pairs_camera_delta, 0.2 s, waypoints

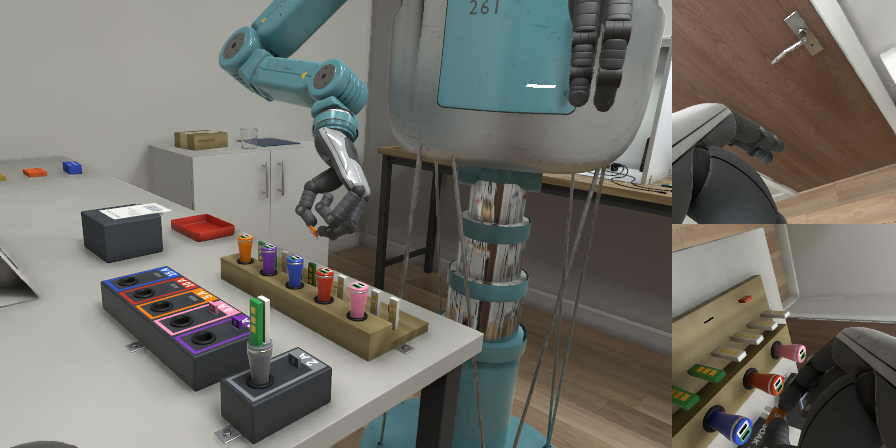R -33 11 676, -58 82 -7, 66 41 -63, 3, tips 18 33 106, 18 59 109, 7 43 69. L 207 -112 422, -4 96 28, 39 -24 89, 96, tips 15 12 123, 21 -106 124, 4 -106 125. Base. Camera 313, 4 -96 -28

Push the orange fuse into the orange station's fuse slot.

R: position x=+24 y=+1 z=+2 rotation rx=-5.3 ry=-6.0 rz=+4.6 grip=-3 thumb thumb_x=+0 thumb_y=+2 thumb_z=-1 index index_x=+0 index_y=-3 index_z=-2 middle middle_x=+0 middle_y=+0 middle_z=+0 | base forward=+0 left=+0 turn_left=+0.0
